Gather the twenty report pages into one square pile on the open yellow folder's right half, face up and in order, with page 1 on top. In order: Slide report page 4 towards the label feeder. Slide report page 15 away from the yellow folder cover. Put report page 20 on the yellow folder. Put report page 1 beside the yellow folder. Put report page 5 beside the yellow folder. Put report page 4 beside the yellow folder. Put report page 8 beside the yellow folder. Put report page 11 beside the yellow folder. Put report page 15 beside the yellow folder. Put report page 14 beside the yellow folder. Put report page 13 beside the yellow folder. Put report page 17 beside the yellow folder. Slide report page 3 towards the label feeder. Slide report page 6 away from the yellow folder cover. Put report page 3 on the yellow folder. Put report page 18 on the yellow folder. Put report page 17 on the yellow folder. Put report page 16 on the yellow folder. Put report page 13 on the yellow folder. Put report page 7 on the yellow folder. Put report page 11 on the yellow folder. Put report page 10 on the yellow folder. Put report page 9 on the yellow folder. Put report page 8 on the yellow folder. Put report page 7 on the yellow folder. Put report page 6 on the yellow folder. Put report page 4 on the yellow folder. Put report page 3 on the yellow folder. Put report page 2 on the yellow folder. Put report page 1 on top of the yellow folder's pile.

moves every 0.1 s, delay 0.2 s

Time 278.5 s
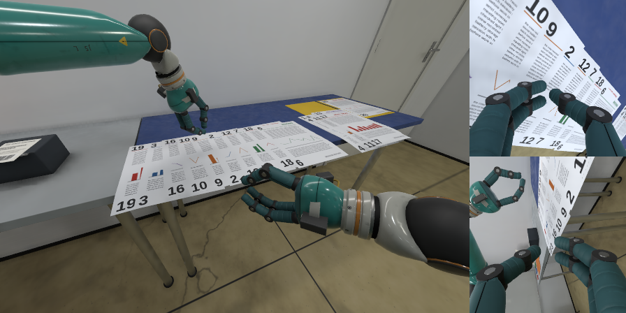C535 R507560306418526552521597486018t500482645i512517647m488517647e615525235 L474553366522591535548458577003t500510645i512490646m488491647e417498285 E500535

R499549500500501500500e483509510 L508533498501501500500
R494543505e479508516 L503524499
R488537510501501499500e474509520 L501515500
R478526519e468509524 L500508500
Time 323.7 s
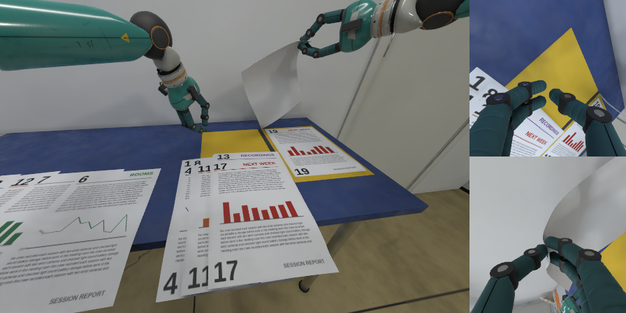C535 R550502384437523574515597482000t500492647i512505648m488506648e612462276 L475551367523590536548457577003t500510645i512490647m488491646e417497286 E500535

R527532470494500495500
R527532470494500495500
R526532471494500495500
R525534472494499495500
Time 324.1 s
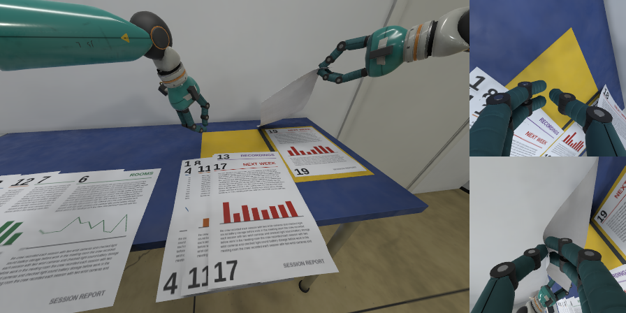C535 R563516371440534572522594474000t500492647i512505648m488506648e621462267 L475551367523590536548457577003t500510645i512490647m488491646e417497286 E500535

R525536473493499495500
R524538475493500495500
R522539477494500494500
R520541478493500494500
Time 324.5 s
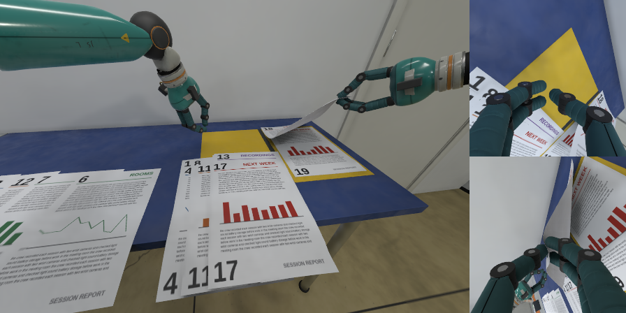C535 R574532358442545568529589465000t500492647i512505648m488506648e626462261 L474551367523590536548457577003t500510645i512490647m488491646e417497286 E500535

R519542480493500494500
R516541484493500494500
R514540486493500494500
R511535489493500494500
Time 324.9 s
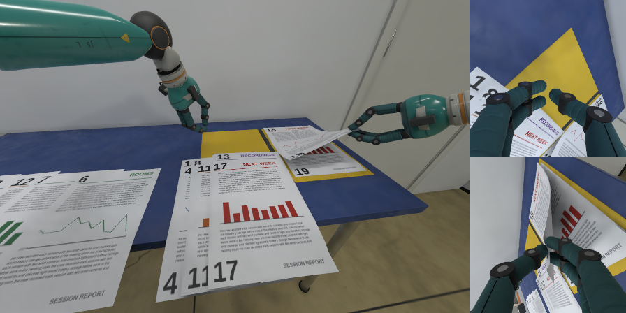C535 R583550349447557563537582457000t500492647i512505648m488506648e628465259 L474551367522590536548457577003t500510645i512490647m488491646e417497286 E500535

R509530491494500495500
R505517495497500497500
hold
hold
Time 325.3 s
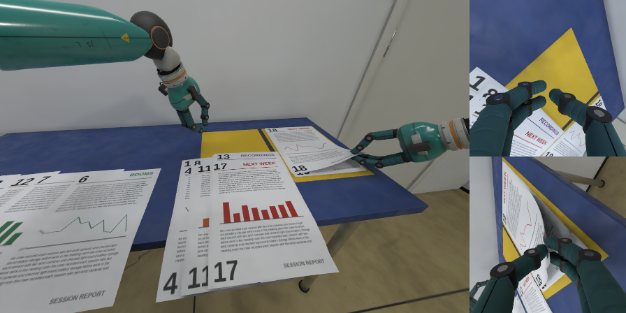C535 R588565344451566557543575450000t500492647i512505648m488506648e625469262 L475551367522590536548457577003t500510645i512490647m488491646e417497286 E500535

hold
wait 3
R501499500
hold
hold
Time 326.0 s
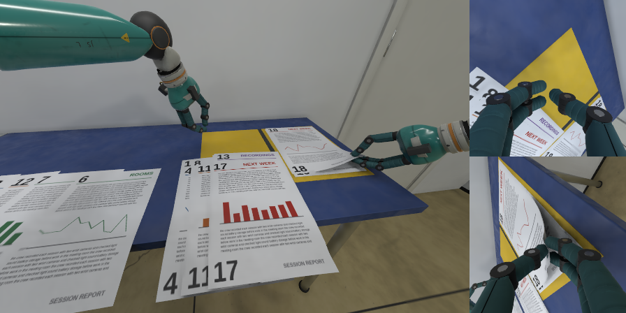C535 R588565344452567557543574449000t500492647i512505648m488506648e625469262 L475551367522590536548457577003t500510645i512490647m488491646e417497286 E500535

hold
R493479506503500503500
R486459513507500506500
R484452516508500507500
R483455517508500507500
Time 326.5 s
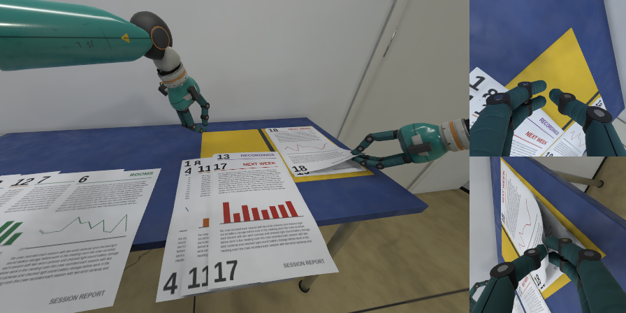C535 R587562345451565558542576451000t500492647i512505648m488506648e626468262 L475552367522591536548458577003t500510645i512490647m488491646e417497286 E500535

R481456519508500507500
R480458521507500506500
R477459524507500506500
R475461526507500506500
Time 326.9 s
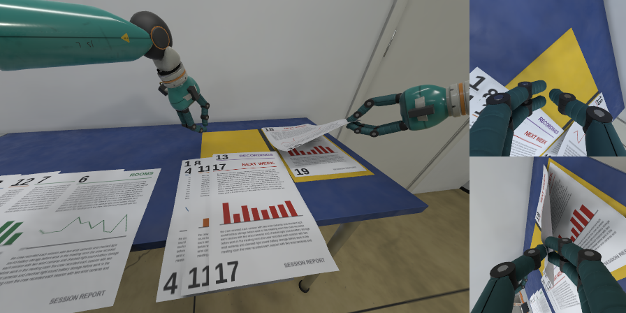C535 R579541353445552566533586460000t500492647i512505648m488506648e627462259 L474551367522590536548457577003t500510645i512490647m488491646e417497286 E500535

R475464527506500505500
R475466529506500505500
R473467530507500506500
R472468530506500506500
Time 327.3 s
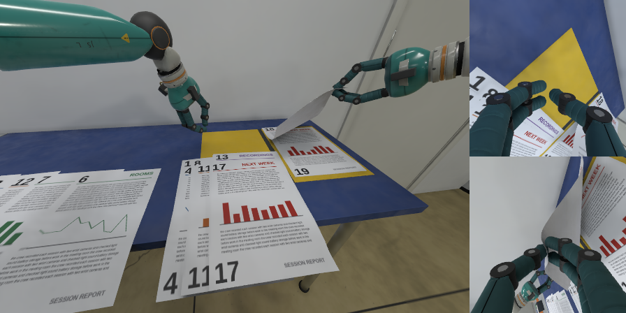C535 R569523364441540570526591469000t500492647i512505648m488506648e624460263 L475552367522590536548457577003t500510645i512490647m488491646e417497286 E500535

R472468530506500505500
R472467530506500505500
R474468530506500505500
R475466528506500504500
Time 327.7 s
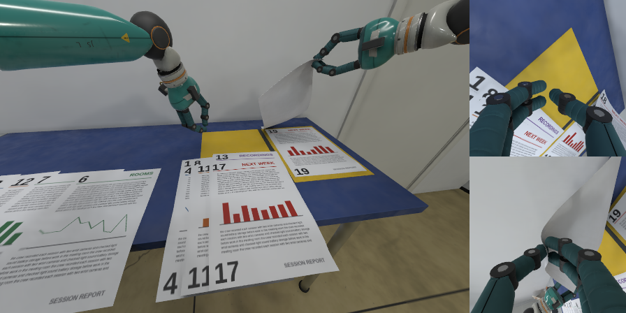C535 R556508378438528573518596478000t500492647i512505648m488506648e617460271 L475551367522590536548457577003t500510645i512490647m488491646e417497286 E500535

R480467522504501503500
R485468515502500502500
R491477508
R495488502501499501500
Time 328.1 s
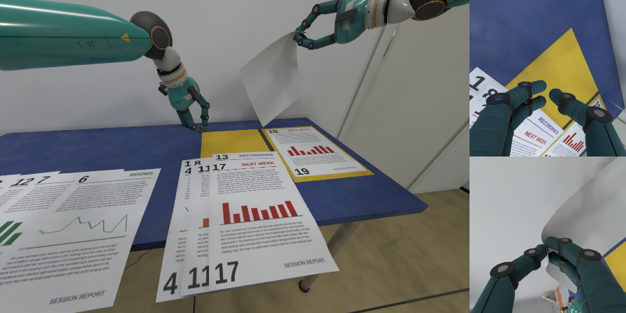C535 R545493390436519575512598486000t500492647i512505648m488506648e608458279 L475552367522591536548457577003t500510645i512490647m488491646e417497286 E500535

R498497499
R499502498500499500500
R502510495e505508498
R505519492500499499500e509514495
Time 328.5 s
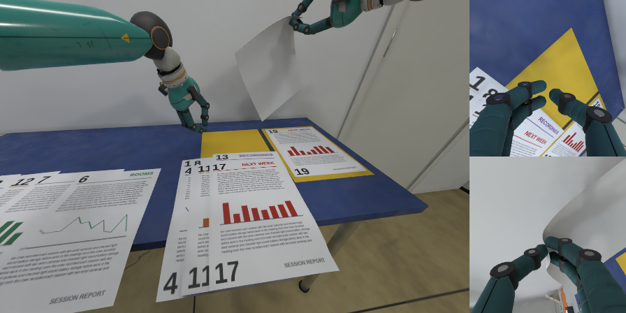C535 R542487392435517574511599487000t500492647i512505648m488506648e605455281 L475552367522591536548457577003t500510645i512490647m488491646e417497286 E500535

R513528486498499498500e514513491
R518533479497499497500
R524534474496500496500
R526532470495500496500
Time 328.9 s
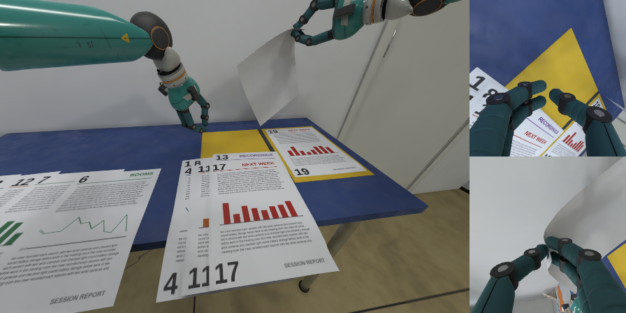C535 R545495388434519573513598486000t500492647i512505648m488506648e609459278 L475552367523590536548457577003t500510645i512490647m488491646e417497286 E500535

R527531470494500495500
R528533470493500494500
R528533470493500494500
R527533470494499495500
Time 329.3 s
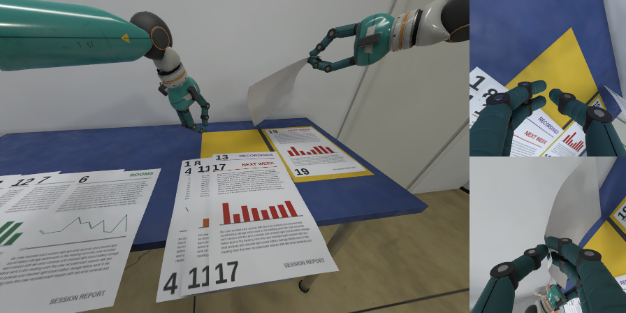C535 R556510375436529571519596479000t500492647i512505648m488506648e618461270 L475552367523590536548457577003t500510645i512490647m488491646e417497286 E500535

R527535471494499495500
R526536473494500495500
R525537475494500494500
R523540476493500494500
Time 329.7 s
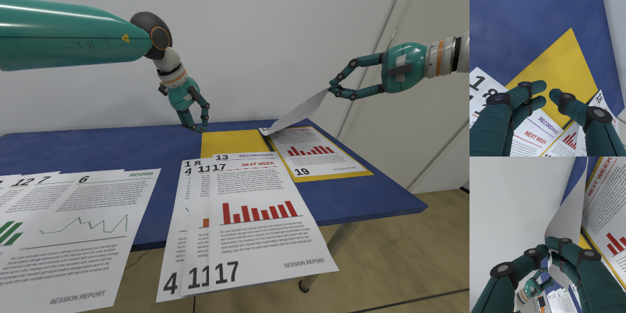C535 R569525362439541568527591470000t500492647i512505648m488506648e625460263 L475552367523590536548457577003t500510645i512490647m488491646e417497286 E500535

R522542479493500494500
R521543482493500494500
R518542485493500494500
R516540487493500493500
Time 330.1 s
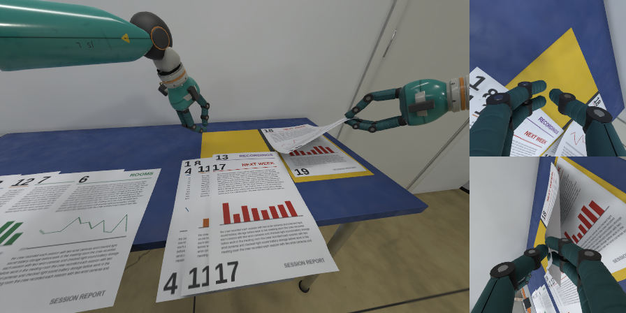C535 R579543351443553563535585461000t500492647i512505648m488506648e627462259 L474552367523590536548457577003t500510645i512490647m488491646e417497286 E500535

R513536489493500493500
R511530492494500495500
R506518496497500497500
hold
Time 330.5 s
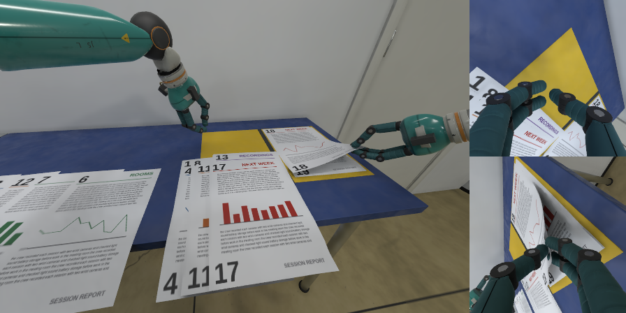C535 R587561345449564557543577453000t500492647i512505648m488506648e625467262 L475552367522590536548457577003t500510645i512490647m488491646e417497286 E500535

hold
hold
R501502497
R503503494
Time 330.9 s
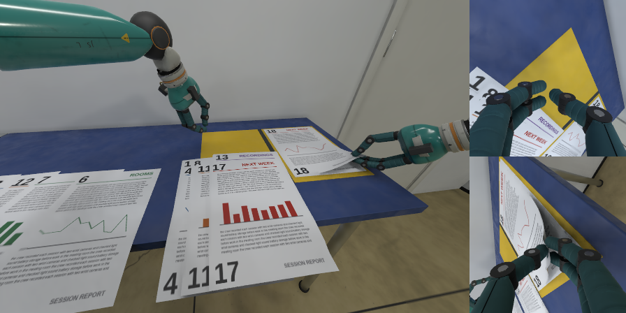C535 R588565344450567555545574451000t500492647i512505648m488506648e624469263 L475552367522590536548457577003t500510645i512490647m488491646e417497286 E500535

Rt500504497i500498498m500498498
Rt500497498i500505498m500504498
R500500500t500493498i500509498m500508498
Rt500492499i500510499m500508499
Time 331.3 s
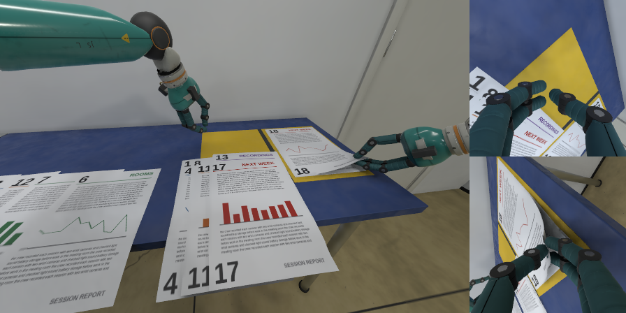C535 R589566342451567555545574451000t500492647i512505648m488507648e625469262 L474552367522590536548457577003t500510645i512490647m488491646e417497286 E500535

hold
hold
Ri500501500m500501500
R502500498
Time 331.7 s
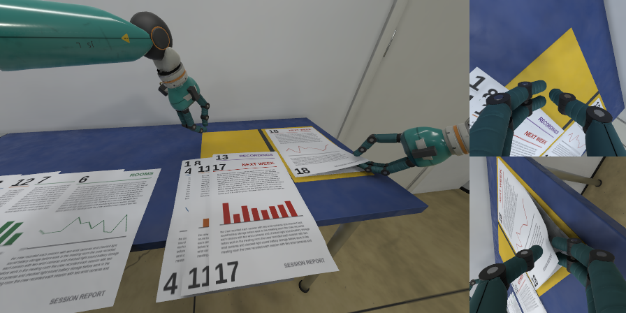C535 R589566342450567555545574451014t500484645i512515646m488515646e625469262 L475552367522590536548457577003t500510645i512490647m488491646e417497286 E500535

R512498487
R522495475501500501500t500498500i500502500m500502500
R526489471503500503500
R524482473505499505500
R522476475506499506500
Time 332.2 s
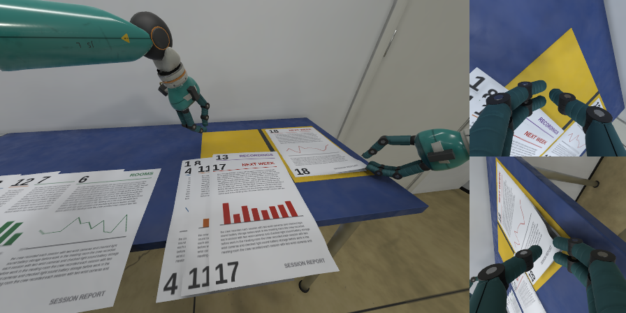C535 R594565337450566556545575451015t500484646i512515646m488515646e629467257 L475552367523590536548457577003t500510645i512490647m488491646e418497285 E500535

R520474478507500507500
R512483487505500505500
hold
hold
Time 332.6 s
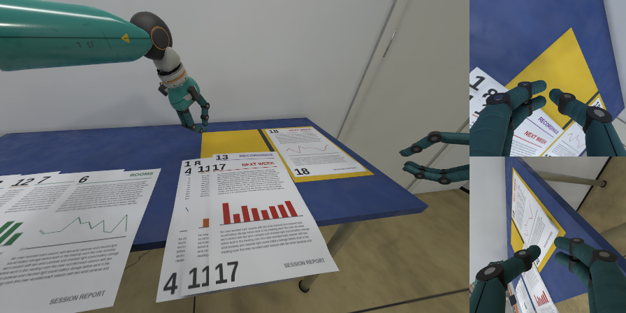C535 R604555326445557561538582458018t500482646i512517646m488517646e635462244 L475552367523590536548457577003t500510645i512490647m488491646e417497286 E500535

R500500500
R499500496t500497500i500503500m500503500 L497499498
R492503478502500501500 L479498491501499500500
R484506460503500502500 L458497484501497499500
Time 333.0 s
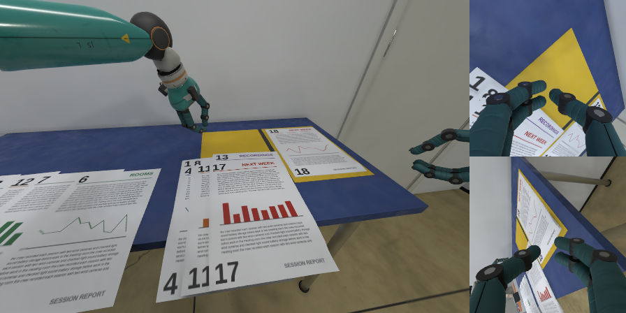C535 R605554325444555562537584459018t500482646i512517646m488517646e636462242 L474552367522591536548457577003t500510645i512490647m488491646e417497285 E500535

R480507451503500503500 L449497480501496499500
R479506450503499503500m500501500 L449496479501497499500
R480508450503499503500 L449497480501497499500
R481507451504500503500 L451497481501497499500
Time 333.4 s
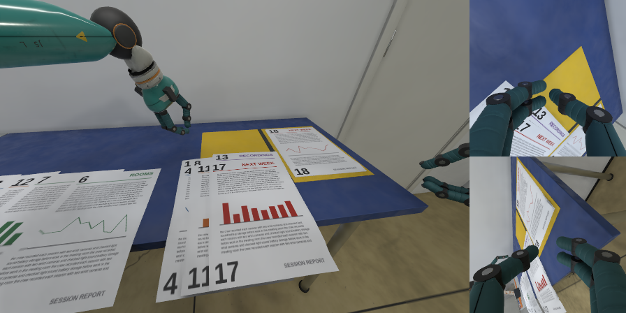C535 R599555310442551564534586462023t500479646i512519646m488519646e639461234 L460550361522590539545456578003t500510645i512490647m488491646e403497279 E500535

R481508450504500503500 L450497480500497500500
R479508451503499503500 L450496480500497500500
R477509455503499503500 L450497480501496499500
R473511461503500503500 L450498480501496499500
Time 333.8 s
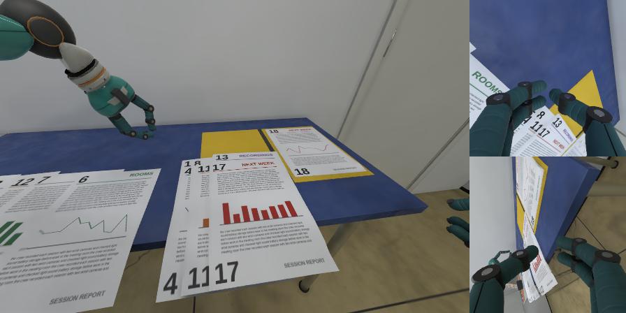C535 R590558287440545566530589467024t500479646i512520646m488520646e640462227 L437549352521589541541454579003t500510645i512490647m488491646e385494265 E500535

R465516474504500503500 L450497481501497499500
R457521487504499503500 L450496481501497499500
R453523494503499503500 L450497481501497499500
R452522497503500503500e489549514 L449497480501496500500
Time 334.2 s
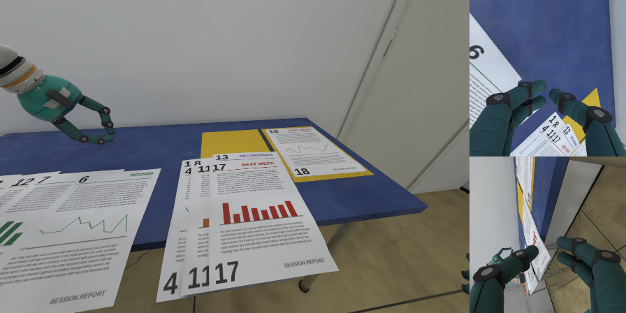C535 R578563271438539569526592471024t500479646i512520646m488520646e641471226 L414547343519588544536452580003t500510645i512490647m488491646e372488250 E500535

R455519502503500503500e487545514 L450497480501496500500
R456515510502500502500e485539514 L453497482501497499500
R462509518 L472498489
R467503524 L491499497
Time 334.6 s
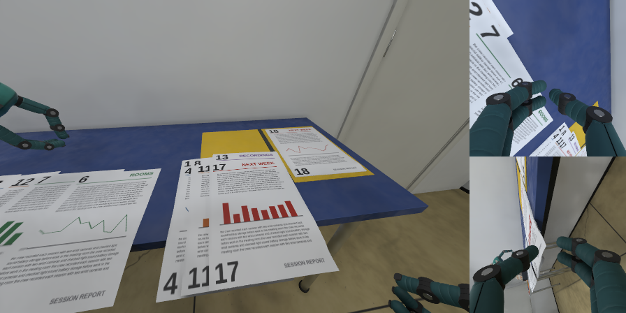C535 R557572270436532570522595477024t500479646i512520646m488520646e637492232 L392545334517587546531450581003t500510645i512490647m488491646e364479236 E500535

R473502525
R479500523
R489500513
hold
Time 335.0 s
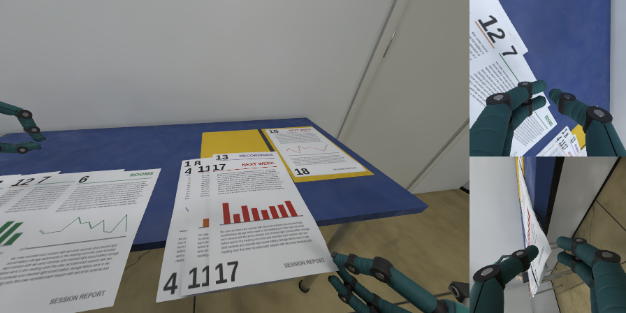C535 R542575279436531570521595477024t500479646i512520646m488520646e631502238 L385545332518586547530450581003t500510645i512490647m488491646e362476233 E500535

R500500500
hold
hold
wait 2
L500499499
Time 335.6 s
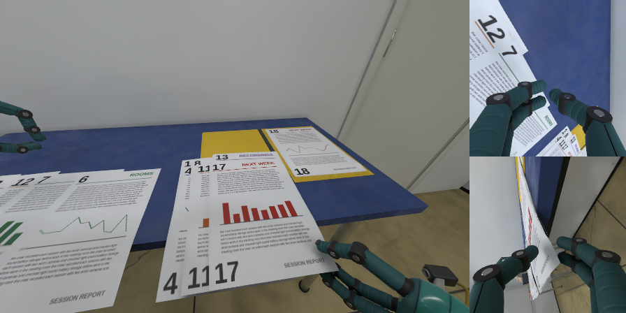C535 R539575282436531570521595477024t500479646i512520646m488520646e629503240 L385545332518587547530450581003t500510645i512490647m488491646e363476233 E500535

hold
L500500500
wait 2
Rt500505500i500496500m500495500
hold
Rt500505500i500496500
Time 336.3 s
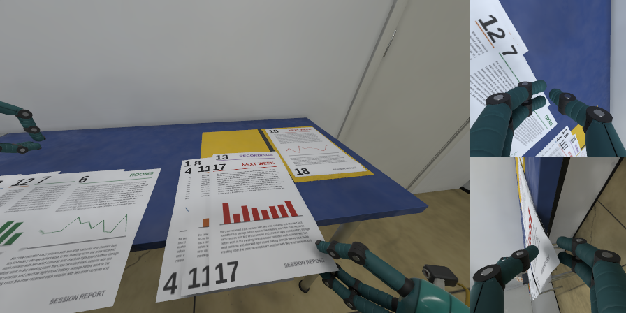C535 R539575282436531570521595477024t500479646i512520646m488520646e629503240 L385545331518587547530450581003t500510645i512490647m488491646e362476232 E500535

Rt500505500i500496500m500495500
Rt500505500i500496500m500495500
Rt500505500i500496500m500495500
Rt500505500i500496500m500495500
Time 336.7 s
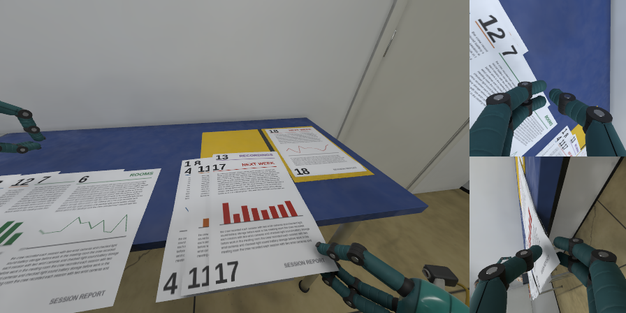C535 R539575282436531570521595477013t500485646i512515646m488515647e629503240 L385545331518587547530450581003t500510645i512490647m488491646e363476233 E500535

Rt500505500i500496500m500495500
Rt500505500i500496500m500495500
Rt500505500i500496500m500495500
Rt500506500i500495500m500495500
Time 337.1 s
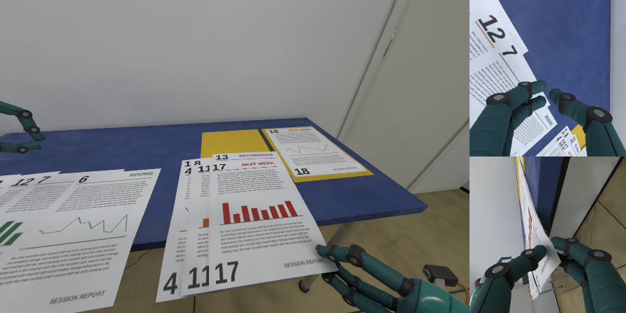C535 R539575282436531570521595477002t500491646i512511646m488509647e629503240 L385545331518587547530450581003t500510645i512490647m488491646e362476233 E500535

Rt500506499i500495500m500494499
Rt500503499i500494500m500493499
Ri500493499m500495498
Rt500505498i500494499m500496498
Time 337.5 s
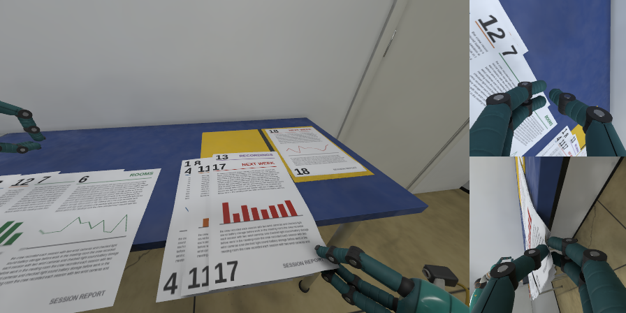C535 R539575282436531570521595477000t500493647i512508648m488507648e629503240 L385545331518587547530450581003t500510645i512490647m488491646e362476233 E500535

Rt500509496i500495497m500494497
R500491501499500499500
R498475502498500498500
R495463506497500497500i500496498e509472508
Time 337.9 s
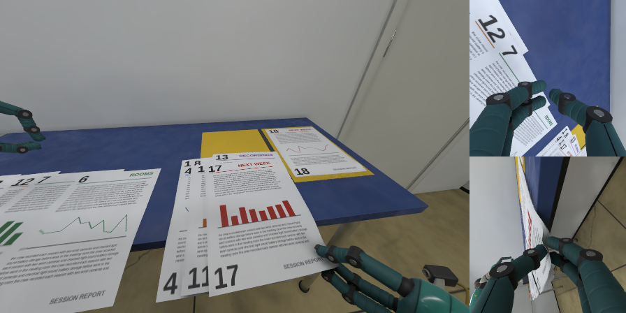C535 R539575282436531570521595477000t500492647i512506648m488507648e629503240 L385545331518587547530450581003t500510645i512490647m488491646e362476233 E500535

R491457511496500496500e506468514
R487454514496500497500e503469516
R483454517498500498500e499473517
R485464515e497481515
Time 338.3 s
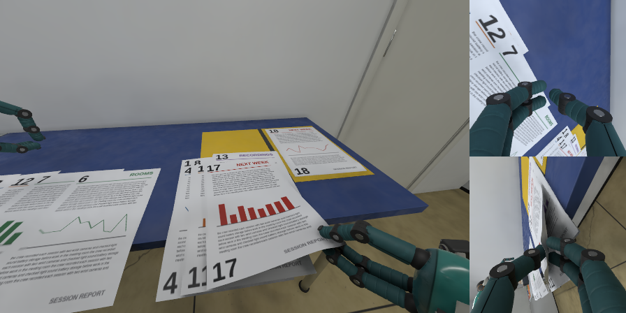C535 R537560285438537569525593473000t500492647i512507647m488506648e632492243 L385545331518587547530450581003t500510645i512490647m488491646e362476233 E500535

R491478510
R496489505500500501500
R497490505
R496491505501500501500
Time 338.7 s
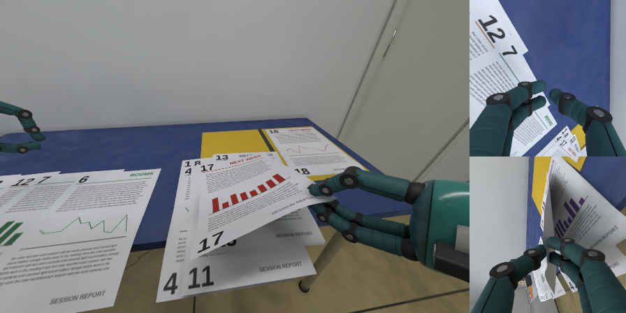C535 R531545291438540568527592471000t500493647i512507647m488506648e632484249 L385545331518587547530450581003t500510645i512490647m488491646e363476233 E500535

R496491505
R496491504
R495491504500500501500e494490514
R493491504e484477532
